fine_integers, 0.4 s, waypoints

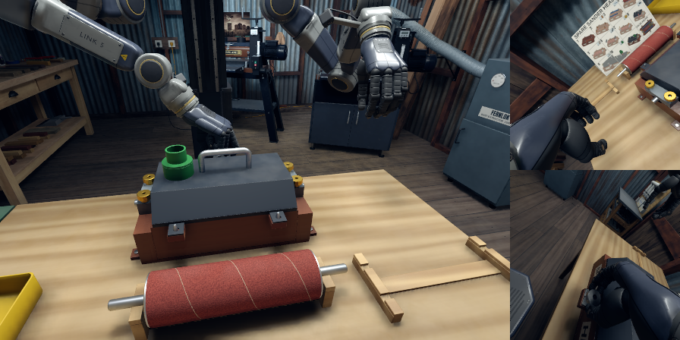R 327 2 105, 0 0 -100, 13 99 0, 22, tips 15 31 123, 23 68 124, 6 68 125, -10 40 60, -21 40 54. L 417 325 237, 0 0 -100, -99 13 0, 37, tips 14 -21 124, 21 -73 125, 4 -73 125, -12 -74 122, -28 -76 109. Base. Camera 931 -14 397, -86 16 -48, 18 98 0
32706,179,10491,-1971,-31307,29,2198,1451,3100,12342,2338,6797,12445,551,6801,12477,-981,4016,5966,-2092,3981,5375,41663,32478,23673,-20657,23658,-27,3739,1443,-2077,12410,2095,-7306,12546,411,-7326,12534,-1239,-7390,12167,-2753,-7578,10920,0,0,0

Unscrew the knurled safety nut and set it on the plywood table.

32892,301,10440,3839,-31170,-26,729,1560,4519,11929,2270,6245,12312,577,6163,12321,-976,4159,5680,-2115,4077,5101,41637,32566,23657,-20663,23662,-39,3734,1455,-2044,12415,2092,-7326,12549,413,-7360,12517,-1242,-7380,12168,-2747,-7562,10920,-16,10,0
